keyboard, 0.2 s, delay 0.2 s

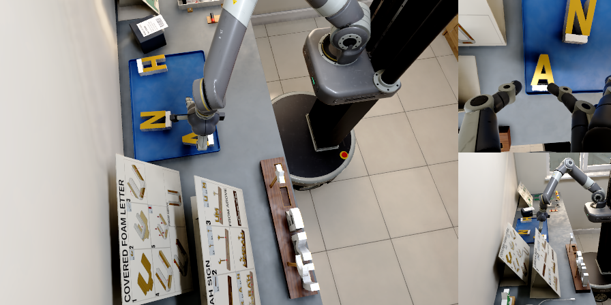R -102 983 439, -19 98 3, -10 -5 99, 48, tips 0 -37 176, 30 125 157, 0 35 178, -30 125 157. Base. Camera 1125, 0 94 35, 100 0 0

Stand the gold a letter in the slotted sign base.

> a17 f22 w9 l3
